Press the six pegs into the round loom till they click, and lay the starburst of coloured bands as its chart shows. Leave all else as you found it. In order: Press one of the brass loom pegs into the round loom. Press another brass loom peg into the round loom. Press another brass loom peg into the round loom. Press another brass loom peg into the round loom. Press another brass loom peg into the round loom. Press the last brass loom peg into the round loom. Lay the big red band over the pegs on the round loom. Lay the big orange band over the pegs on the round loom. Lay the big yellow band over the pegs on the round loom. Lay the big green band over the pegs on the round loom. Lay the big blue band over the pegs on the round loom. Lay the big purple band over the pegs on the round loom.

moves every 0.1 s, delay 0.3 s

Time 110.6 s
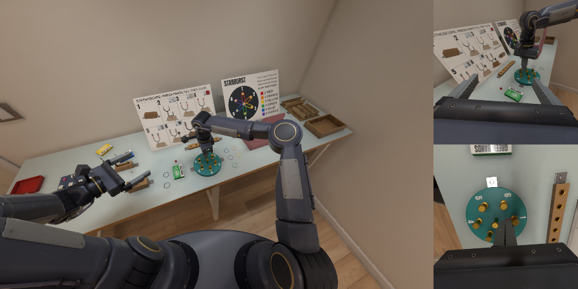C548 R486656367500600500463500593000e554584331 L427618331559524577577512438110e418537254

R507499484
R506499486
R504501490
R503503494
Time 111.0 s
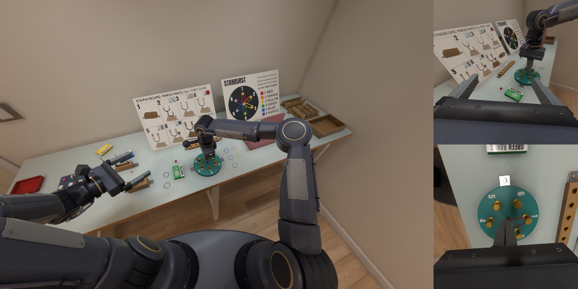C548 R489656360500600501463499593000e559581329 L427618331559524577577512438110e418537254

R502508496
R502512497
R501514497
R501513497
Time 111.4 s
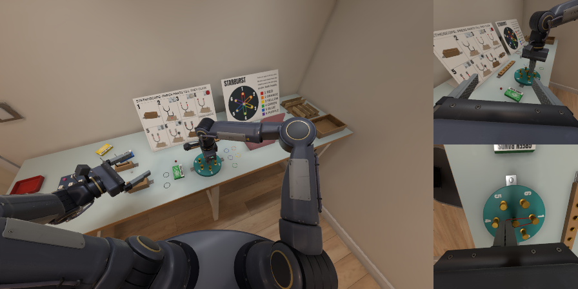C548 R490657357500600501463499593000e561580328 L427618331559524577577512438110e418537254

R502508498
R502503498
hold
hold
